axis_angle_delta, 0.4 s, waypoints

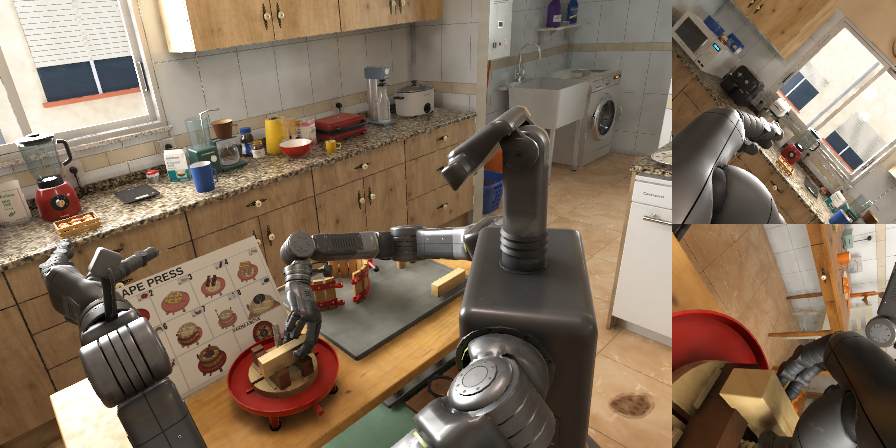R 467 -53 956, 31 49 -81, -85 53 0, 36, tips 15 21 124, 24 72 126, 7 72 125, -10 41 61, -21 39 56. L 543 262 1353, 36 -93 2, -92 -36 -16, 96, tips 15 12 123, 21 -106 124, 4 -106 125, -13 -107 122, -28 -104 102. Base. Camera 13 671 1622, 37 -83 -41, -93 -36 -10

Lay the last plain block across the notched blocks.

right position: -0.9 -1.8 3.6; rotation: -0.25 0.23 -0.94 6.6; gripper: 3.5; thumb: 0.0 0.0 0.0; index: 0.0 0.0 0.0; middle: 0.0 0.0 0.0; ring: 0.0 -0.1 0.5; little: 0.0 0.0 0.2
left position: 0.0 0.1 0.0; rotation: 0.77 -0.63 0.04 0.1
base: 0.0 0.0 0.0
